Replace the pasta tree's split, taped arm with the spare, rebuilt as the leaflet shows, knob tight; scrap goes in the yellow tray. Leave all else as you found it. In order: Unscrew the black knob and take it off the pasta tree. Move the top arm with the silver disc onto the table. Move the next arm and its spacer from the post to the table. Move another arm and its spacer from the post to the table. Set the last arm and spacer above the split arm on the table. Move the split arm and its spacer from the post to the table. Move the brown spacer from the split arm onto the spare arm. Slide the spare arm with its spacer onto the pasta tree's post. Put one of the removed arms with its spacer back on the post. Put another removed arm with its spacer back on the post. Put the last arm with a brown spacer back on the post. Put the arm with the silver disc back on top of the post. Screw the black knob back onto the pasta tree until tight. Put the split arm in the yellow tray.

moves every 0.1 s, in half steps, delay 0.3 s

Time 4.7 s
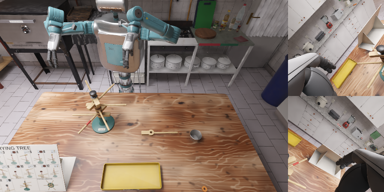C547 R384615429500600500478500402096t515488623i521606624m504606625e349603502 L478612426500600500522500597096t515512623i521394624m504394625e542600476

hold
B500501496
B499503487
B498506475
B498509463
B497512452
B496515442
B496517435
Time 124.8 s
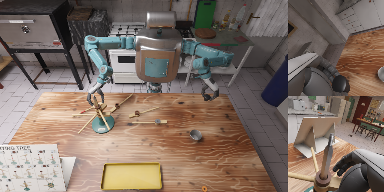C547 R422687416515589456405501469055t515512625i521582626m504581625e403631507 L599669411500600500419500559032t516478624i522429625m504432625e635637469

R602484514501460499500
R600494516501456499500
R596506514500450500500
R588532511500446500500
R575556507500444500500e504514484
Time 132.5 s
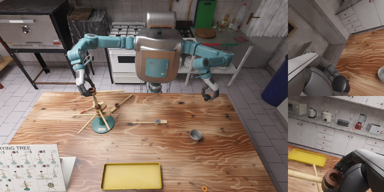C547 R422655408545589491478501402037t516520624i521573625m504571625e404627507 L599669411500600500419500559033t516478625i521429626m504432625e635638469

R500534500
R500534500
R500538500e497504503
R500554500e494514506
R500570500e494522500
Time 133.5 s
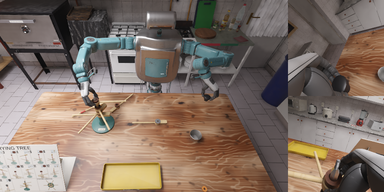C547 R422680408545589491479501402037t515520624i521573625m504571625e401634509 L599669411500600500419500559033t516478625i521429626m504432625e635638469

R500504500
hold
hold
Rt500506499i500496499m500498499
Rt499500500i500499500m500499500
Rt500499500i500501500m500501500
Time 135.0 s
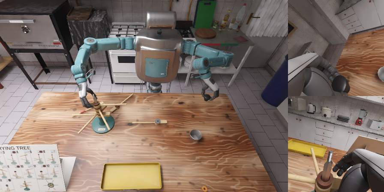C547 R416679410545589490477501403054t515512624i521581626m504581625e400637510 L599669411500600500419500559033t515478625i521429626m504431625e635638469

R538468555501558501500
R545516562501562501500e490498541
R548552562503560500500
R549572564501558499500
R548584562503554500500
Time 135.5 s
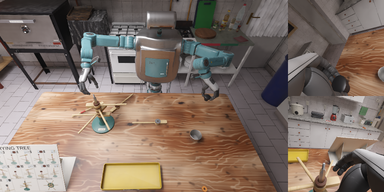C547 R419664421536589473440501420056t515511624i521582626m504582625e397631523 L599669411500600500419500559033t515478625i521429626m504431625e635637469

R547588558501550501500
R545590557501548501500
R544592555503548500500
R544590555501548499500
R544590555503548500500
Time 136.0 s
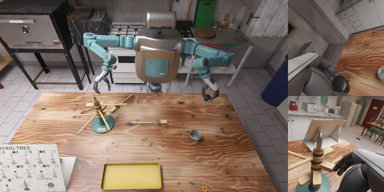C547 R431683437518589459408500460056t515511624i521582626m504582625e396633523 L599669411500600500419500559033t515478625i521429626m504431625e635637469

R544590555503550500500
R545590554503550500500e565536395
R544590552501548499500
R540584551501546499500
R534570542503538500500
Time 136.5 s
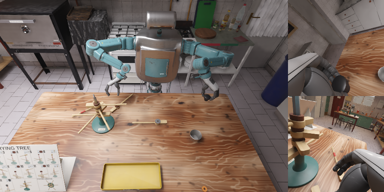C547 R442707452498590456400500504056t515511624i521582626m504582625e406636499 L599669411500600500419500559033t515478625i521429626m504431625e635637469

R525552531501528501500
R514528517500516500500
hold
hold
hold
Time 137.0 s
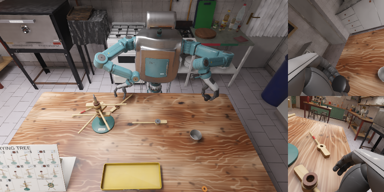C547 R450725463483590459407499537056t515511624i521582626m504582625e421651482 L599669411500600500419500559033t515478625i521429626m504431625e635637469

R500500500
hold
R496506493
R489518477
R484530465500498500500
R482538456
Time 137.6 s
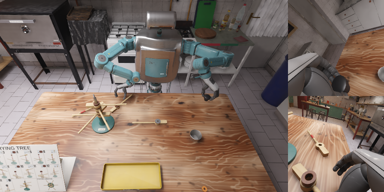C547 R450726463483590460407500538056t515511624i521582626m504582625e422652482 L599669411500600500419500559033t515478625i521429626m504431625e635637469

R483538455
R484534462500498500500
R489526472
R493516479499498499500
R496508487
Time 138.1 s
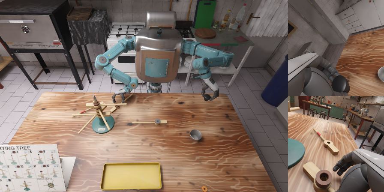C547 R446734453483590460407499537056t515511624i521582626m504582625e422654481 L599669411500600500419500559033t515478625i521429626m504431625e635637469

hold
hold
Rt500504500i500497500m500498501
Rt500507500i500495500m500495501
Ri500495500
Rt500505500i500495500m500495500
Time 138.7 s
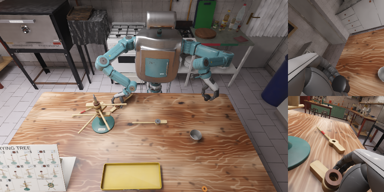C547 R444737449484590459407500536056t515511624i521582626m504582625e423656481 L599669411500600500419500559033t515478625i521429626m504431625e635637469

Rt500504500i500495500m500494500
Rt500504500i500494500
R500502500i500494500m500495500
Rt500499500i500499500m500495500
Rm499495500
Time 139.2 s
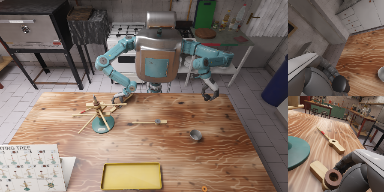C547 R444737449484590459407500536042t515518624i521575626m505576626e423656481 L599669411500600500419500559033t515478625i521429626m504431625e635637469

Rm499495500
Rt500506499i500495499m500499499
Rt501513498i500491498m500498499
Rt501518497i499488498m500497499
Rt501515497i499490498
Rt501516497i499489498m500496499
R500496500m500495499
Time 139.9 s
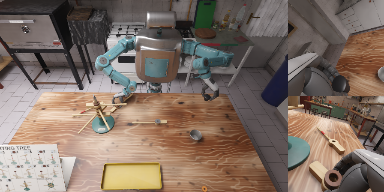C547 R444737449484590459407500536038t515518624i521572625m504572625e423656481 L599669411500600500419500559033t515478625i521429626m504431625e635637469

R500484500
R496460499t501513498i500490498m500496499
R492436497t501511498i500491498m500497499e480454511
R480416494500498500500
R470404493501496501500
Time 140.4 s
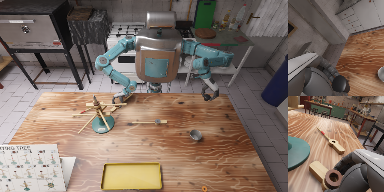C547 R444736449484590459407500536037t515520624i521572626m504571625e422655481 L599669411500600500419500559033t515478625i521429626m504431625e635638469

R460402491501496501500i499492498
R459402490500496500500t502512498i499491498
R458402491501494499500i499492498
R459402490m501498499
R458402489500496500500e475458551
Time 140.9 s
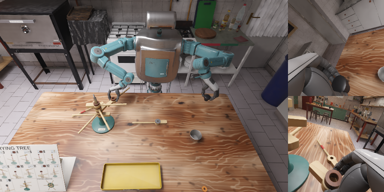C547 R438714447485590459406500534037t515519624i522572625m504571625e414641488 L599669411500600500419500559033t515478625i521429626m504431625e635637469

R458402489500496500500e479460549
R459402490501494501500e482466547
R459402490e484474541
R458402489500496500500e490472538
R462402484500496500500e494472531
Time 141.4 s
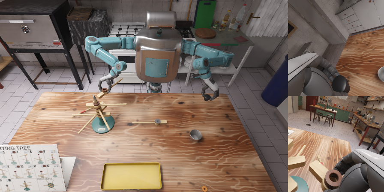C547 R427687445488590459404501529037t515519624i521572625m505571625e405629503 L599669411500600500419500559033t515478625i521429626m504431625e635638469

R466402477500494500500e506466517
R473404467500494500500e514456508
R490418450500494500500e528456483
R511440432499492501500t501512498e540464458
R537476418499492501500t501514497i499490498m500497499e548474441
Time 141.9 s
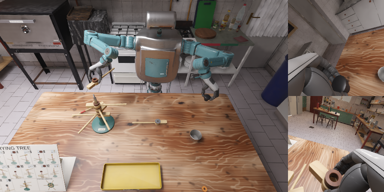C547 R416661441490591459403501525037t515519624i521572625m505571625e403621512 L599669411500600500419500559033t515478625i521429626m504431625e635637469

R550508417t501516497i499489498m500496499
R541524419500496500500
R524528425i500488498
R501526439
R489520455
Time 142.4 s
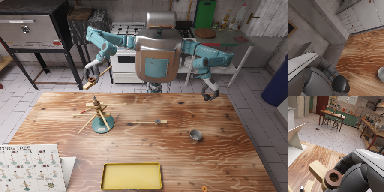C547 R421649423493591459402501519037t515520624i521572625m504571625e415613500 L599669411500600500419500559033t515478625i521429626m504431625e635637469

R489512475
Rt502513498i499490498m500497500
Rt502512498i499491498
Rt502511498m500498499
Rm500498499
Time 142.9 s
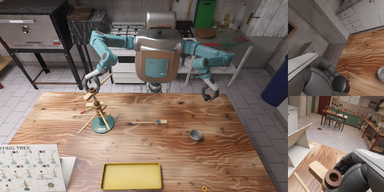C547 R423655408494591460402501518037t515520624i522572626m504571625e422615490 L599669411500600500419500559033t515478625i521429626m504431625e635637469

R499502501500504500500t501511498
R500506503500508500500
R500518503
R500528500
R500534500
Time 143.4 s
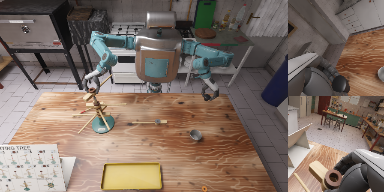C547 R422655408493591459402501519037t515519624i521572626m504571625e422615490 L599669411500600500419500559033t515478625i521429626m504431625e635637469

R500534500
R500532500
R500536500
R500550500
R500562500
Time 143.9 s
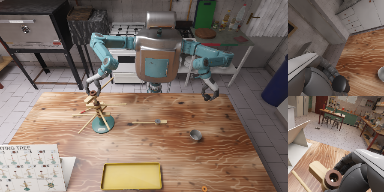C547 R422662409492591459402501521037t515519624i521572626m504571625e421618489 L599669411500600500419500559033t515478625i521429626m504431625e635637469

R500550500
R501528501
hold
R500502500
hold
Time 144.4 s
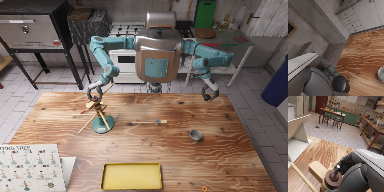C547 R422675409492591460402501521037t515519624i521572626m504571625e420624488 L599669411500600500419500559033t515478625i521429626m504431625e635638469

hold
Rt501508499i499493499
R500500500500498500500t500503500i500498500m500499500
Rt500499500i500501500m500501500
Rt500499500i500501500m500502500
Rt500498500i500502500m500502500
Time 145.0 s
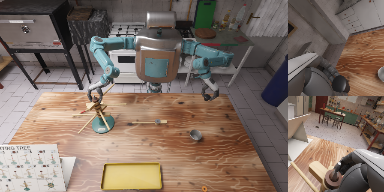C547 R422676409492591459402501521037t515519624i521572626m504571625e420624488 L599669411500600500419500559033t515478625i521429626m504431625e635637469

R501498504t500498500i500502500m500503500
R506482520t500494500i500507500m500506500
R513466538t500494500i500508500m500509500e486476525
R532458552500494500500m500507500e484468533
R555464555500482500500t501498500
R578478544500470500500
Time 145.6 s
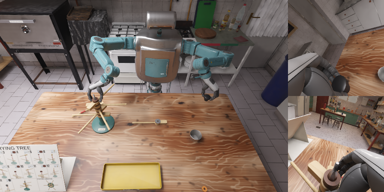C547 R423675410492591459402501520045t514516624i521576626m504575625e419623489 L599669411500600500419500559033t515478625i521429626m504431625e635638469

R593492531500462500500
R600500524501460499500
R603504521501458499500
R603514516501454499500
R599524511500454500500e520494483
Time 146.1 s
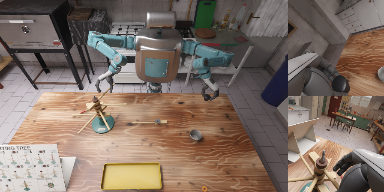C547 R439667422500591458400500501056t515511624i521582626m504582625e416617495 L599669411500600500419500559033t515478625i521429626m504431625e635637469

R595536504499452499500
R591548497499452499500
R583560490500452497500
R578570485500452497500 Lt502479495m501504500
R569576479499454499500
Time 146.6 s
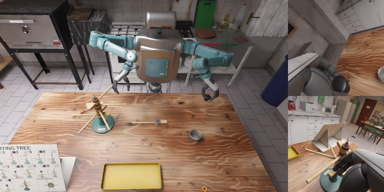C547 R467672426517591461408500460056t515511624i521582626m504582625e420616491 L599669411500600500419500559033t515478625i521429626m504431625e635637469

R562580475499456499500
R558584473499456499500e518546470 Le500500500
R555588470499456499500
R552588470499458499500
R551588469499460499500
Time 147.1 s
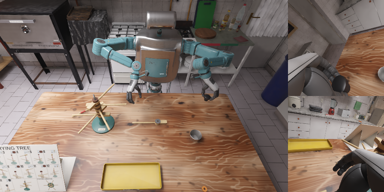C547 R488691422533590472434501425056t515511624i521582626m504582625e425626482 L599669411500600500419500559033t515478625i521429626m505431626e635637469

R551588469499458499500
R551586469497460500500
R540570475497468500500e534542480
R528550480499476499500e528528486
R514526489499488499500
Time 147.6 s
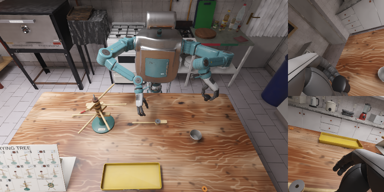C547 R503714415541590487468501405056t515511624i521582626m504582625e432640475 L599669411500600500419500559033t515478625i521429626m505431626e635637469

R504510496
hold
hold
R499498499500500500500
hold
